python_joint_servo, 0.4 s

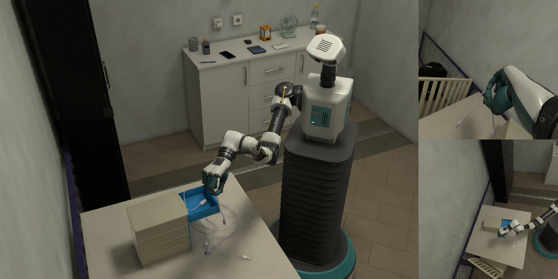R joints 65 -2 74 -6 -67 13, 757 -220 423, 54 8 -84, 83 -19 52, 0, tips 18 41 107, 19 54 108, 6 44 68, -10 41 60, -21 40 55. Torso joints 319. Camera 1717 260 1415, -73 -37 -57, -42 90 -5
arm.servo_j([1.143, -0.036, 1.291, -0.097, -1.174, 0.229])
arm.gripper.move(0.000)
arm.move_thumb(0.018, 0.041, 0.107)
arm.move_index(0.019, 0.054, 0.108)
arm.move_middle(0.006, 0.044, 0.068)
arm.move_ring(-0.010, 0.041, 0.060)
arm.move_little(-0.021, 0.040, 0.055)
torso.move(0.319)

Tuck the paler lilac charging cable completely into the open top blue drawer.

arm.servo_j([1.304, 0.019, 0.914, -0.124, -0.967, 0.281])
arm.move_thumb(0.018, 0.044, 0.105)
arm.move_index(0.019, 0.051, 0.106)
arm.move_ring(-0.010, 0.042, 0.059)
arm.move_little(-0.021, 0.041, 0.054)
